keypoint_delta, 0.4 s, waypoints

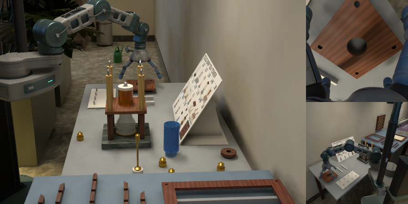R -64 671 2155, 0 100 0, 100 0 6, 160, tips 0 -104 151, 104 0 151, 0 104 151, -104 0 151. Base. Camera 1459, 0 35 94, 100 0 0

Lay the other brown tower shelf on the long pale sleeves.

R500502500502500500501499501t500504503i494500504m500494504r506500504 B500500500
